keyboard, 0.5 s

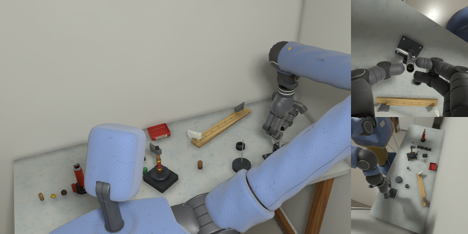R 328 1061 1169, -1 100 0, -75 -1 -66, 18, tips 0 -21 158, 15 20 160, -15 19 160. Base. Camera 1211, -4 64 77, 100 5 0

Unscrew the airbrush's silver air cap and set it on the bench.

> d7 e51 x1
